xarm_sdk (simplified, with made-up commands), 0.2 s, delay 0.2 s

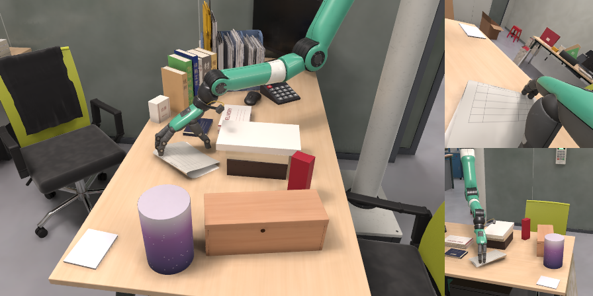R 665 334 760, 0 1 -100, 95 32 0, 119, tips 21 -26 144, 30 142 145, 6 144 147. Camera 430 1356 1452, 8 -83 -55, -100 -10 0
arm.set_servo_cartesian([664.7, 334.5, 760.4, 179.9, -0.6, 108.4])
arm.set_gripper_position(850)
arm.move_thumb(21.2, -26.5, 144.2)
arm.move_index(30.2, 142.3, 145.4)
arm.move_middle(5.6, 143.6, 146.5)

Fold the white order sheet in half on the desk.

arm.set_servo_cartesian([669.7, 338.9, 741.8, 180.0, -0.6, 108.3])
arm.move_thumb(21.2, -26.7, 144.1)
arm.move_index(30.1, 142.4, 145.0)
arm.move_middle(5.7, 143.6, 146.5)
